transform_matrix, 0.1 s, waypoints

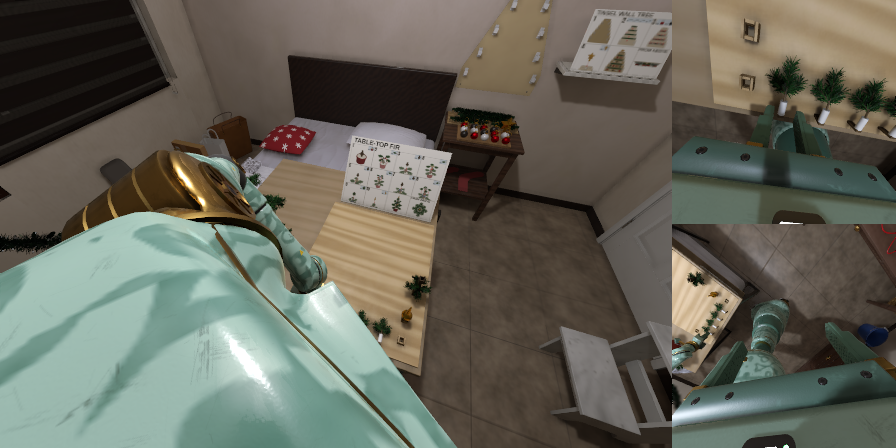R 338 -235 650, 0 0 -100, 0 -100 0, 110. L 176 358 79, 0 -2 -100, 60 -80 1, 28. Base. Head 56 49. Camera 60 65 820, 37 55 -75, 83 -56 0
right matrix: 1.000 0.001 -0.004 0.338 0.001 -1.000 0.000 -0.235 -0.004 0.000 -1.000 0.650; gripper: 0.110
left matrix: 0.803 0.596 -0.002 0.176 0.596 -0.803 -0.017 0.358 -0.012 0.012 -1.000 0.079; gripper: 0.028
base: 0.000 0.000 0.000
head: 0.982 0.847

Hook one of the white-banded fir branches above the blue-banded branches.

right matrix: 1.000 0.000 -0.001 0.337 0.000 -1.000 0.000 -0.236 -0.001 0.000 -1.000 0.650
left matrix: 0.812 0.583 0.002 0.176 0.583 -0.812 -0.017 0.359 -0.008 0.015 -1.000 0.072
